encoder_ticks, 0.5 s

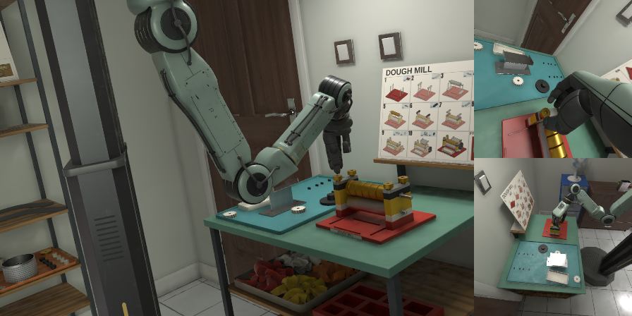R joints -17 14 112 30 -101 -42, 517 247 936, 0 0 -100, 33 94 0, 33, tips 19 30 149, 31 82 150, 8 82 150, -13 48 80. Torso joints 665. Base. Camera -1 -1158 1300, 16 97 -20, 97 -19 -16
1857,2205,3327,2385,904,1576,33,19,30,149,31,82,150,8,82,150,-13,48,80,665,0,0,2048

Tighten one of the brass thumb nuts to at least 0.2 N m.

1861,2211,3309,2399,898,1550,33,19,30,149,31,82,150,9,82,150,-13,48,79,665,0,0,2048
